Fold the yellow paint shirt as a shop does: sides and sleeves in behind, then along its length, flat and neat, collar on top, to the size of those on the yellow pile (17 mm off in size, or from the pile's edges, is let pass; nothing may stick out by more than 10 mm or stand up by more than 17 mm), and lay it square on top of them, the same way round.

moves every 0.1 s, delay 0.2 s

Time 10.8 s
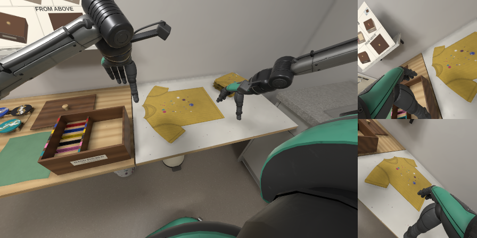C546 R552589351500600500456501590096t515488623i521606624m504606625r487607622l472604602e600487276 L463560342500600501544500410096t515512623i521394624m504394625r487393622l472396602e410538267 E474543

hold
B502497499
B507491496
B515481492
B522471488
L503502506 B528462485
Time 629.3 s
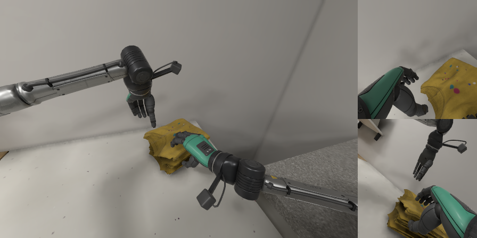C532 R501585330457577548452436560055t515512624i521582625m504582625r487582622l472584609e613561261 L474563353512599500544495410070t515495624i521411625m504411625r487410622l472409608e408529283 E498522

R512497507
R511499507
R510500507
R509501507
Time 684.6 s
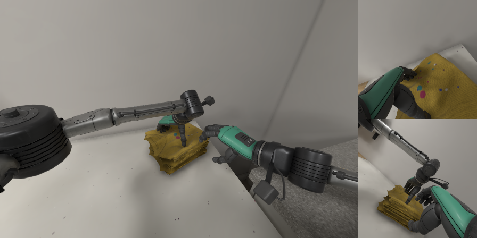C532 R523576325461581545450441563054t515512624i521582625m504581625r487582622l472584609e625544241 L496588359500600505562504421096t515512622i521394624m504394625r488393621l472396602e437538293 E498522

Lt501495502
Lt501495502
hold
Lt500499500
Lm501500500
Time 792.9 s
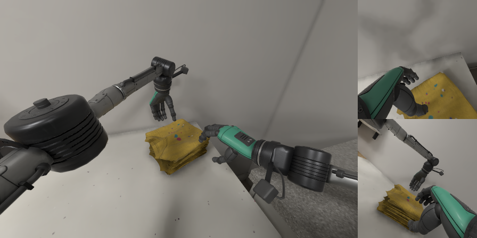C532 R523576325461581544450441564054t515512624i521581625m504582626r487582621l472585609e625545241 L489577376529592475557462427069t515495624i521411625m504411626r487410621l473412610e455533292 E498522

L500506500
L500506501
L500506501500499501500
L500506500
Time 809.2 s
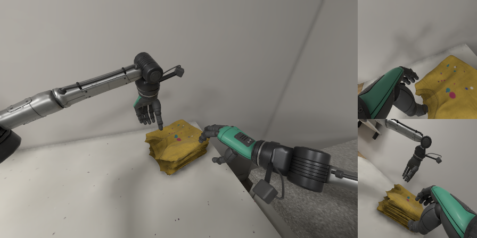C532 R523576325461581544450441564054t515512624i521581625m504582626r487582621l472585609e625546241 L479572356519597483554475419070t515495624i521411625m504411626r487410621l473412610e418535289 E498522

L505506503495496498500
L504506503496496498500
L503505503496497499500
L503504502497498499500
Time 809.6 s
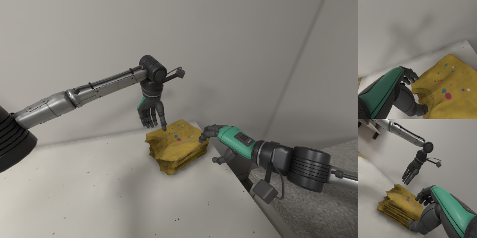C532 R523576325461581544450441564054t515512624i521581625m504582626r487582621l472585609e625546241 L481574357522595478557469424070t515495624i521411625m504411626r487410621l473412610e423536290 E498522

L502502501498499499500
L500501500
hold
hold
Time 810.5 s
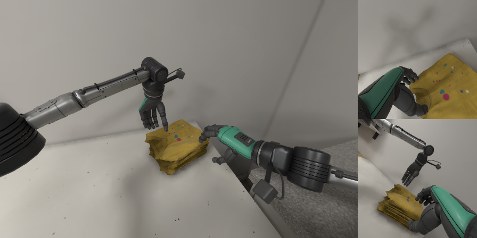C532 R523576325461581544450441564054t515512624i521581625m504582626r487582621l472585609e625546241 L482576358524594475558466426069t515495624i521411625m504411626r487410621l473412610e425536291 E498522

L501505500
L500506499
L500506499
L500505499
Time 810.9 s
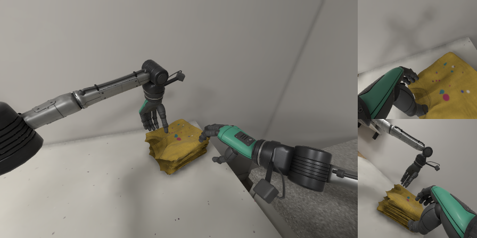C532 R523576325461581544450441564054t515512624i521581625m504582626r487582621l472585609e625545241 L482578357524594475558466426069t515495624i521411625m504411626r487410621l473412610e424536290 E498522

L501505499
L501505499
L501505499
L501503499
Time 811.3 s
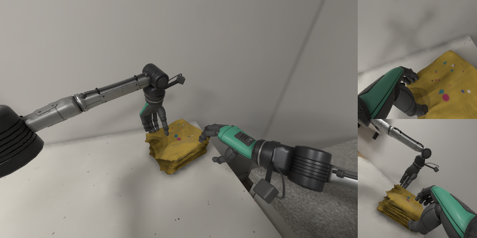C532 R523576325461581544450441564054t515512624i521581625m504582626r487582621l472585609e625545241 L482580357524594475558466426069t515495624i521411625m504411626r487410621l473412610e424538290 E498522

L500501499
hold
L500500500
hold
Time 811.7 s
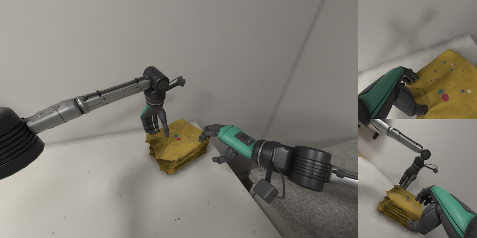C532 R523576325461581544450441564054t515512624i521581625m504582626r487582621l472585609e625545241 L482581357524594475558466426069t515495624i521411625m504411626r487410621l473412610e424538290 E498522

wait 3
L500497499
L500495499
L500491500
L500489500
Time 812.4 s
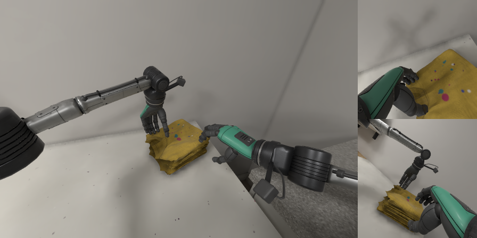C532 R523576325461581544450441564054t515512624i521581625m504582626r487582621l472585609e625545241 L482581357524594475558466426069t515495624i521411625m504411626r487410621l473412610e424538290 E498522

L500486500
L499486500i500499500
L497488501501500500500
L495491502
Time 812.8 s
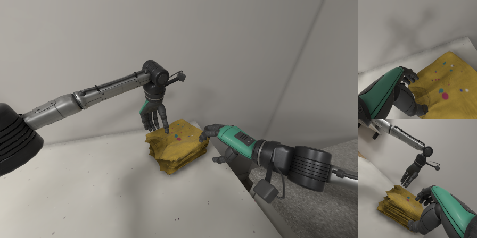C532 R523576325461581544450441564054t515512624i521581625m504582626r487582621l472585609e625545241 L482576357524594475558466426070t515495624i521411625m504411626r487410621l473412610e425536290 E498522

L492492503501501499500
L491491504501502498500
L490490505501502498500
L489489506501502498500
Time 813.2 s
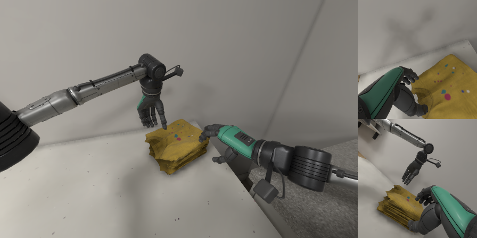C532 R523576325461581544450441564054t515512624i521581625m504582626r487582621l472585609e625545241 L480572358525594476557466425070t515495624i521411625m504411626r487410621l473412610e423535290 E498522

L488489506501502497500
L488489505501502497500
L489489505501502498500
L490490505501502499500
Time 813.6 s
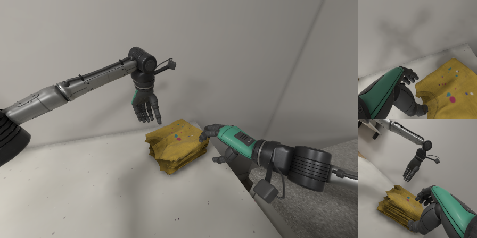C532 R523576325461581544450441564054t515512624i521581625m504582626r487582621l472585609e625545241 L475568361528593477553465423070t515495624i521411625m504411626r487410621l473412610e420534289 E498522

L492492504500502499500
L494493503500501499500
L496495502500501499500
hold
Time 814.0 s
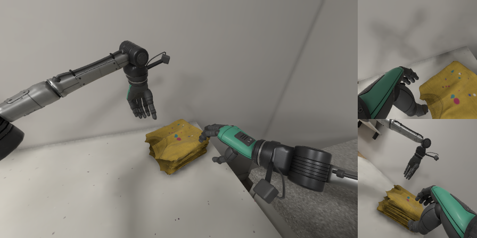C532 R523576325461581544450441564054t515512624i521581625m504582626r487582621l472585609e625545241 L472564362529593476551465421070t515495624i521411625m504411626r487410621l473412610e419533288 E498522

hold
hold
R500498499499500500500t500498500i500502500m500502499r500502500l501501500 L499499495501500500500t500502500i500499500m500498500r500498500l499495498
R500495498499500499500i500503500r500503500l501502500 L497498490502500501500t500503500i500497500m500497500r500497500l499494498
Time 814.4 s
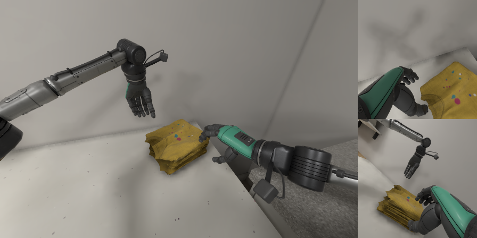C532 R523576325461581544450441564054t515512624i521581625m504582626r487582621l472585609e625545241 L471564363529593476550464421070t515495624i521411625m504411626r487410621l473412610e419532288 E498522

R500493497498500498500t500497500i500504500m500503500r500504500l500503500 L495497486502501501500l499494498e484497493
R501492496i500502500r500502500 L495496485502501501500t500503500i500497500m500498500r500498500l499494498
R501491496498500499500t500496500i500503500m500504500r500503500l500502500 L494495484502501501500m500498500r500498500
R501490496498500499500t500498500i500502500m500502500r500502500 L494496482502501502500t500503500i500498500m500497500r500497500l500497499
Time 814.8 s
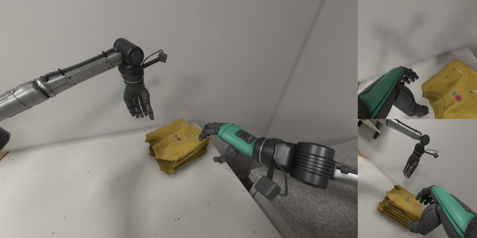C532 R523573324463583542449444565060t515509624i521585625m504585625r487586621l472588609e625544241 L470563358528594479550467420076t515498625i521407625m504408626r487407621l472407608e413532286 E498522

R500489495498500498500t500496500i500504500m500504500r500504500l500503499 L494495481502502502500i500498500
R501489495498500498500t500498500i500502500m500502500r500502500l500502499 L494495480503502502500t501503500i500497500m500497500r500497500l500498499
R501489495497500498500t500495500i500504500m500504500r500504500l500504499 L493494478503502502500l500498499
R501488495497500498500t500498500i500502500m500502500r500502500l500503499 L492494477503501502500t500502500i500498500m500498500r501498500l500497499
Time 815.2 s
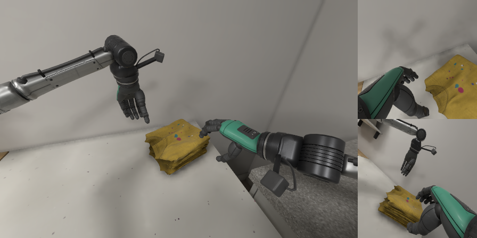C532 R524569322465585540448447567068t515506624i521589625m504589625r487589622l472590609e625543240 L467561351525595482549472417082t515502624i521405625m504405626r487404621l472404607e406532282 E498522

R501488495497500498500t500495500i500504500m500505500r500504500l500506498 L492494477503501502500
R501487494497500498500t500498500i500502500m500502500r500502500l500503499 L492494477503502502500t500502500i500498500m500497500r500497500l500497498
R501488494497500497500t500495500i500504500m500505500r500505500l500504498 L492494476503502502500t500502500l500498499
R501488495497500497500t500497500i500502500m500502500r500502500l500502499 L492493476503502503500t500503500i500497500m500497500r500497500l500498499
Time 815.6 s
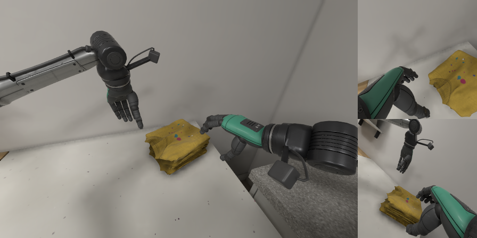C532 R524565320467587536446451569076t515501624i521592625m504593625r487593622l473594607e625541240 L464559341522597487548478415087t515504624i521402625m504402626r488402622l472402605e399532278 E498522

R500488495497500498500t500495500i500505500m500504500r500504500l500504498 L493493477503502503500
R501488495497500498500t500498500i500503500l499504498 L493494478502502502500t500502500i500498500m500498500r500498500l500498499e487495487
R501488495498499498500t500496500i500504500m500505500r500505500l499506497 L493495478502501502500
R501488495498500498500m500503500r500503500 L493494479503501502500t500502500i500498500m500497500r500497500l500498499
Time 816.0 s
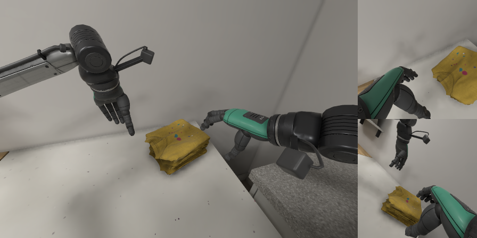C532 R525560317470590532444456571086t515496624i521598625m504597625r487598622l473595607e625540241 L460556331518598491546484413094t515508624i521398625m504399626r488398622l472399604e393532272 E498522

R500490495497500498500t500496500i500504500m500504500r500504500l499506497 L494495480503502502500r500498500
R500490496 L494495482502502502500t500502499i500498499m500497499r500497500l500499499
R501491497498500499500t500497499i500503499m500504500r500504500l499506497 L494496483501501501500m500498500
R501492496498500498500 L495496484502501501500t500502500i500498500l500498499
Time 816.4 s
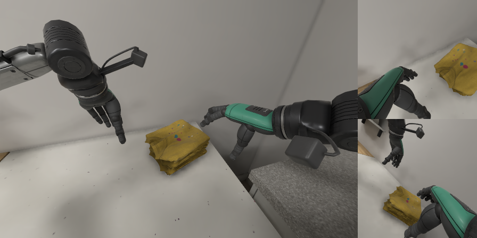C532 R525556316472591529443460572095t515492624i522603625m504601625r487602622l473598606e625539242 L458555324515599495545488412096t515509624i521397625m504396625r487396622l472398603e389531268 E498522

R501493496t500496499i500503499m500504500r500504500l499506497 L495496486502501501500t500502499i500498499m500498500r500499500
R500494497499500499500 L496497489501501501500r500499500
L498498494
R500498500 L500499498500500501500
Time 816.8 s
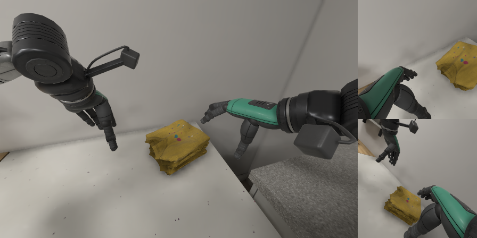C532 R526553314474593528443462573096t515488623i522606624m504606625r487607622l472604603e625539243 L456554319514599497544491411096t515512623i521397625m504394625r487394622l472396602e386531264 E498522

hold
hold
hold
hold
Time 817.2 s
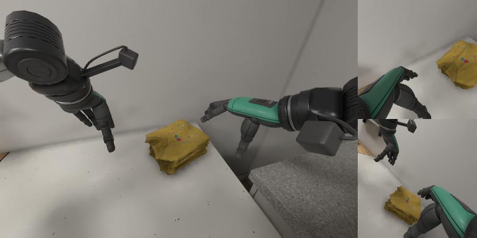C532 R526553314474593527443462573096t515487623i522606624m504606625r487607622l471604602e624538243 L456553318513599497544492411096t515512622i521398626m504394625r487393622l472396602e386531264 E498522

hold
hold
hold
hold
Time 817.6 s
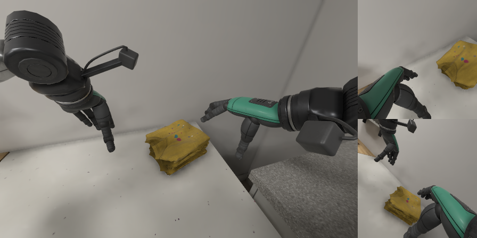C532 R526553314474593527443462573096t515487623i522606624m504606625r487607622l471604602e624538243 L456553318513599497544492411096t515512622i521398626m504394625r487393622l472396602e386531264 E498522

hold
hold
hold
hold
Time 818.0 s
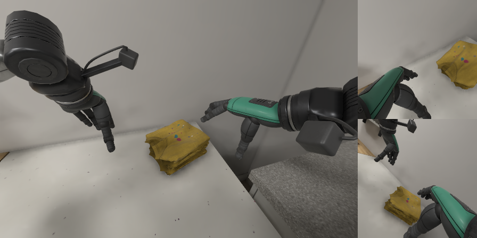C532 R526553314474593527443462573096t515487623i522606624m504606625r487607622l471604602e624538243 L456553318513599497544492411096t515512622i521398626m504394625r487393622l472396602e386531264 E498522

done
